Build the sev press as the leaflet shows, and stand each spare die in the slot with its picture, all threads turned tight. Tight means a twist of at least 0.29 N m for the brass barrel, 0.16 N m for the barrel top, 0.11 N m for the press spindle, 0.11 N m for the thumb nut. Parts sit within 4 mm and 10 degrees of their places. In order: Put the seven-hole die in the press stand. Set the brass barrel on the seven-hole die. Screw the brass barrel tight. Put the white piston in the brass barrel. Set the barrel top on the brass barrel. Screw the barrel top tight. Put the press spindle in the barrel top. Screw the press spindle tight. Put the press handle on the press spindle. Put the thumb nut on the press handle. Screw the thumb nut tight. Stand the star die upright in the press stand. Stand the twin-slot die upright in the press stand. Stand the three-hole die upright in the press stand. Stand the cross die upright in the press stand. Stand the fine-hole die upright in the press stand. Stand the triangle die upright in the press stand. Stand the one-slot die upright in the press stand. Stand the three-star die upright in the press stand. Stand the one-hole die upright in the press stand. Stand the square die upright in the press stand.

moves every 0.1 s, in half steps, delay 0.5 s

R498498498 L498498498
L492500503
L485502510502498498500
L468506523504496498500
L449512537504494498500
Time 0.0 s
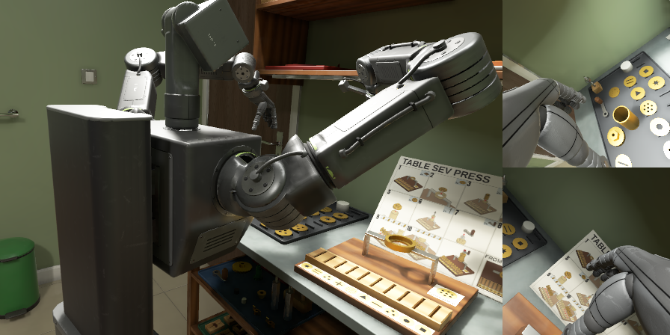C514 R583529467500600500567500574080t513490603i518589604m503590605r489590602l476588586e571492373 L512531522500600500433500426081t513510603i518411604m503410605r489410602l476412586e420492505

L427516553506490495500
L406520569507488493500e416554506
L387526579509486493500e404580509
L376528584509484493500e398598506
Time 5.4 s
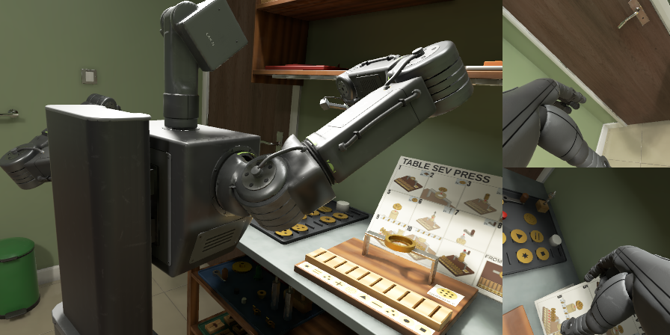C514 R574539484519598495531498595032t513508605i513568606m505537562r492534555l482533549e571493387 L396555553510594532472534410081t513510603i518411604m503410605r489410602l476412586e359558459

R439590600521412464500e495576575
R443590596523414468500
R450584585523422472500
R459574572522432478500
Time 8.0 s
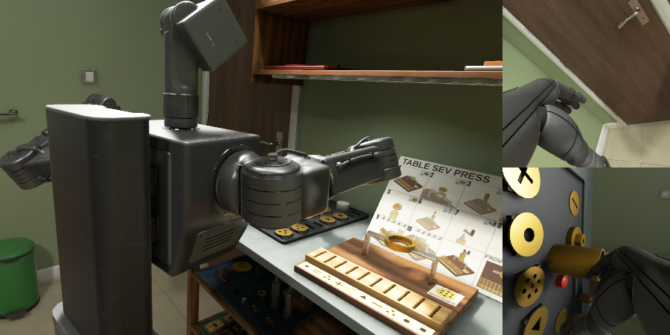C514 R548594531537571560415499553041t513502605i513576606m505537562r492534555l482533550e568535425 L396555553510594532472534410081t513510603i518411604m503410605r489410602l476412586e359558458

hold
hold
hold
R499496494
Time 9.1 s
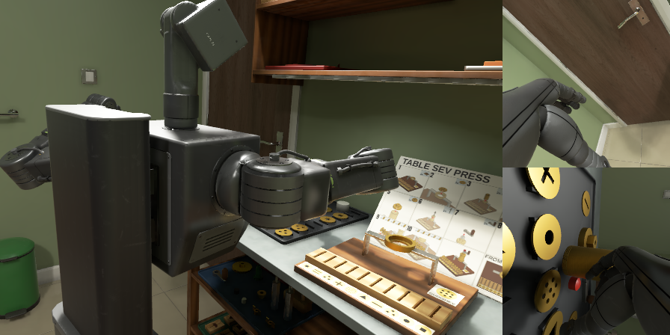C514 R548599531537571560415499553041t513502605i513576606m505537562r492534555l482533550e568541425 L396555553510594532472534410081t513510603i518411604m503410605r489410602l476412586e359558458

R500540498e496542498
R500546498e494548501
R500544496
R500534496
R500520496
R500510498
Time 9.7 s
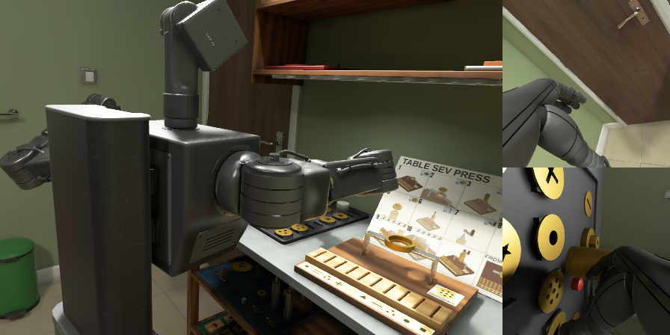C514 R548601531537571560416499554041t513502605i513576606m505537562r492534555l482533550e567542425 L396555553510594532472534410081t513510603i518411604m503410605r489410602l476412586e359558458

hold
hold
hold
Rt500501500i500499500
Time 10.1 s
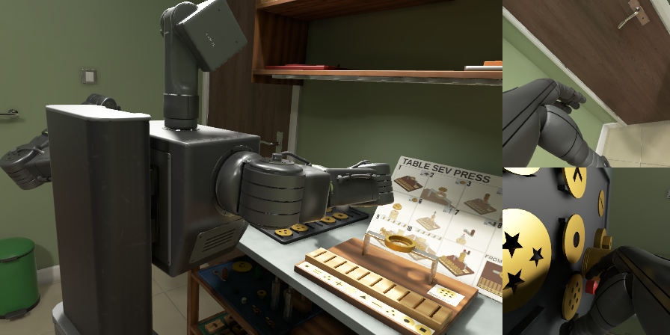C514 R548609531537571560416499553041t513502605i513576606m505537562r492534555l482533550e567549426 L396555553510594532472534410081t513510603i518411604m503410605r489410602l476412586e359558458

Rt500503500i500496500
hold
Rt500503500i500497500
Rt500503500i500496500
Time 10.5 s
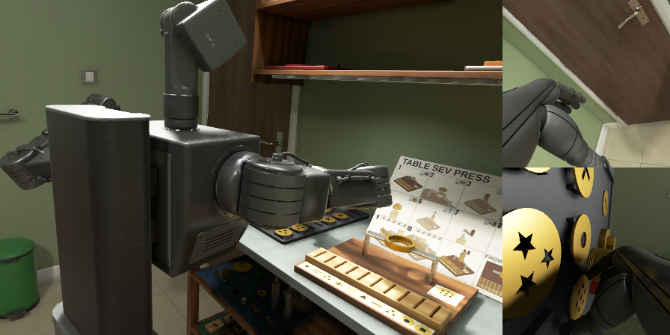C514 R548610531537571560416499553040t513503605i513574606m505537562r492534555l482533550e566550426 L396555553510594532472534410081t513510603i518411604m503410605r489410602l476412586e359558458

hold
R500498496t500503500i500496500
Rt500501500i500499500
Rt500504500i500496500m500500498r500500498l500500498
Rm500500497
Rt500505500i500495500r500500497l500500498
Rm500500497l500500498
Rr500500498l500500498
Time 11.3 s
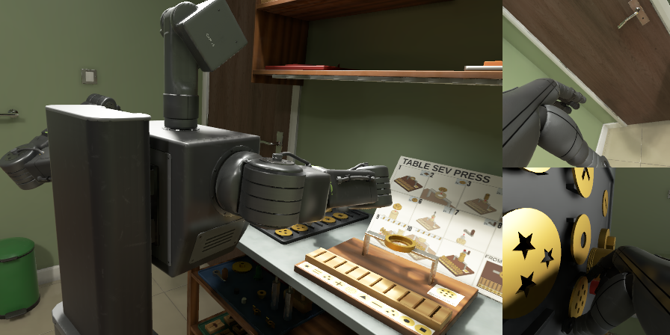C514 R548610531537571560416499553034t513506605i513570606m505537562r492534555l482533550e566550426 L396555553510594532472534410081t513510603i518411604m503410605r489410602l476412586e359558458

Rm500500498r500501498
Rl500501499
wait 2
R500496496t500509499i501491499m500500499r500500499l500500499
R500492496t500511499i501489499m500500498r500501498l500500498
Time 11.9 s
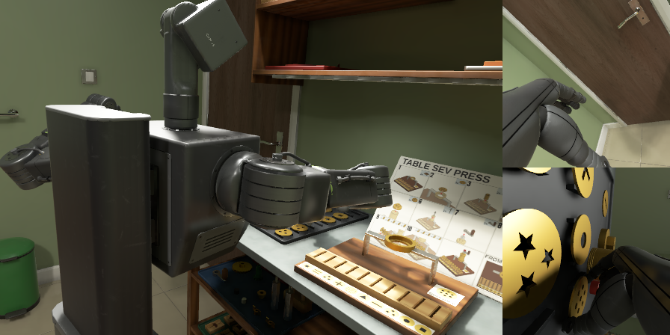C514 R548610531537571560416499553034t513507605i512570606m505537557r492534551l482533546e566550426 L396555553510594532472534410081t513510603i518411604m503410605r489410602l476412586e359558458

R500482498t500512499i501488499m500500498
R500472498t500513499i501488499m500500498r500501498l500501498
R500468498m500500498r500501498
R498472496
R498482496
hold
Rm500501499
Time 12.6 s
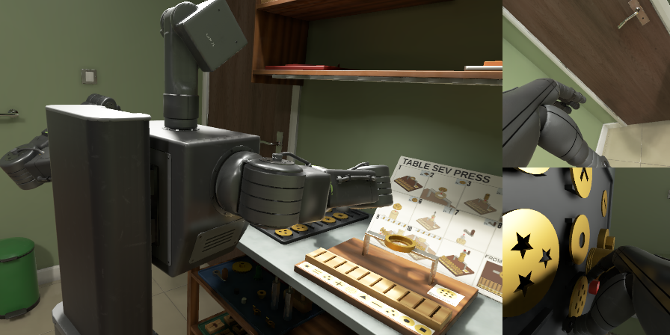C514 R548609531537571560416499553033t513507604i513569605m505537556r492535549l482534544e567549426 L396555553510594532472534410081t513510603i518411604m503410605r489410602l476412586e359558458

hold
hold
R503490492
R508482481
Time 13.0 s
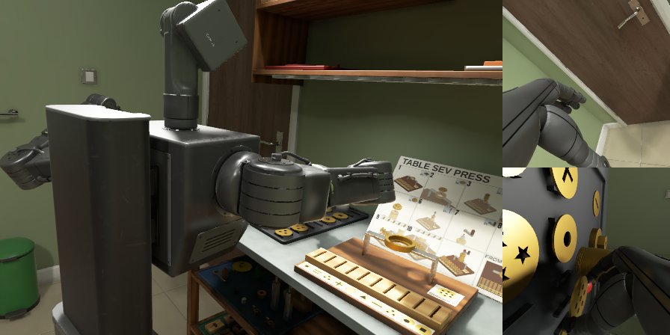C514 R548605531537571560415499553033t513508604i513569606m505537554r492536547l481535543e567547425 L396555553510594532472534410081t513510603i518411604m503410605r489410602l476412586e359558458

R520470462
R534460440
R550452413e558460418
R564448391e564454397
R572450374e561454380
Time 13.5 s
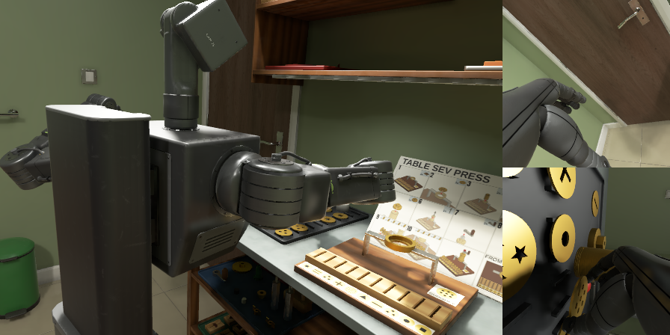C514 R548604531537571560415499553033t513508604i513569606m505538553r492536547l481535543e568547425 L396555553510594532472534410081t513510603i518411604m503410605r489410602l476412586e359558458

R576452368e554458370
R577458364e545472361
R577462362500500500500e534482354
R579464362
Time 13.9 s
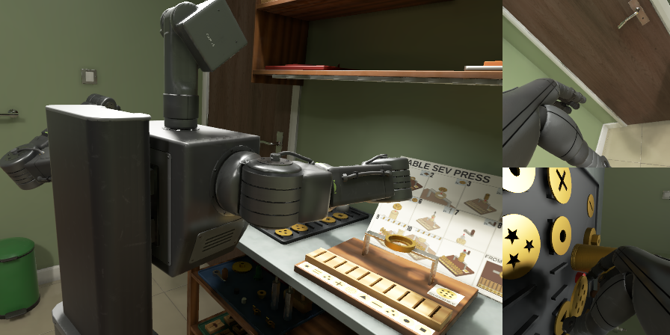C514 R553599523538570560416499554033t513508604i513569606m505538553r492536547l481535543e574543417 L396555554510594532472534410081t513510603i518411604m503410605r489410602l476412586e359558458

R579464362
R581466362
R581468362
R581472362500500502500
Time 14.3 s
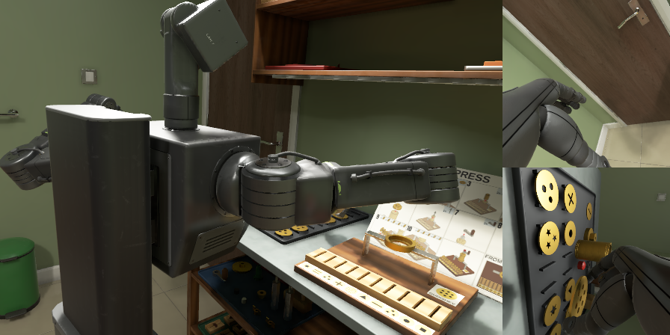C514 R565591502538570560416499554033t513508604i513569606m505538553r492536547l481535543e584536396 L396555553510594532472534410081t513510603i518411604m503410605r489410602l476412586e359558459

R579476364e470514372
R574484374502500500500e467506391
R564490389
R550494415
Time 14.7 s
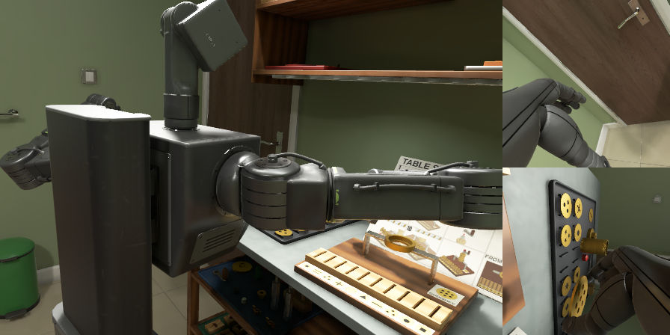C514 R579585480538570561416499554033t513508604i513569606m505538553r492536547l481535543e587537370 L396555553510594532472534410081t513510603i518411604m503410605r489410602l476412586e359558459

R534496440
R519498466
Rt502512499
hold
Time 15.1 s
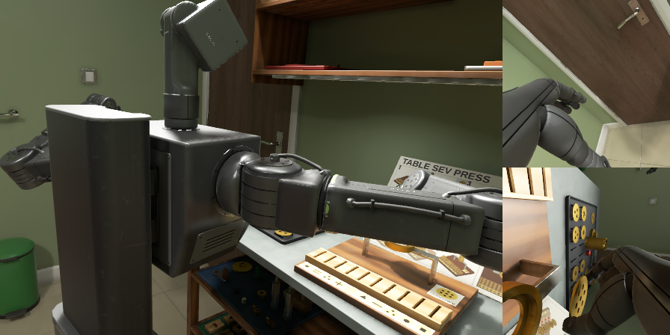C514 R592581458538570561416498554033t513508604i513569606m505538553r492536547l481535543e582540348 L396555553510594532472534410081t513510603i518411604m503410605r489410602l476412586e359558459

hold
hold
hold
Rt499512499
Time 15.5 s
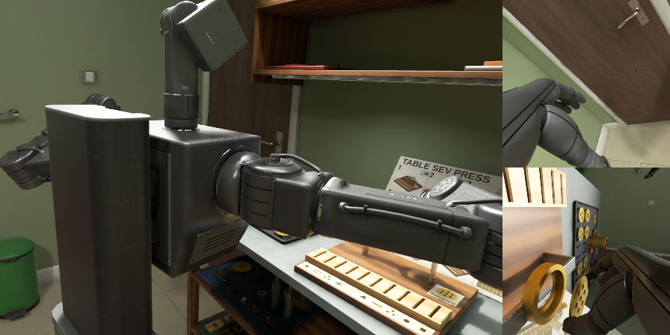C514 R599580446538569561416498554033t513508604i513569606m505538553r492536547l481535543e579540340 L396555553510594532472534410081t513510603i518411604m503410605r489410602l476412586e359558459

hold
hold
R498504498
R498510498
R498518498500500498500
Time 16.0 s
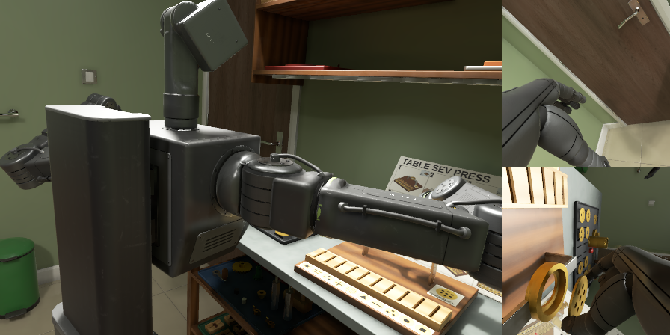C514 R599580446538570561416498554033t514508604i513569606m505538553r492536547l481535543e579540339 L396555553510594532472534410081t513510603i518411604m503410605r489410602l476412586e359558459

R498524498500500496500
R498526498
R498526498
R500518498500500498500
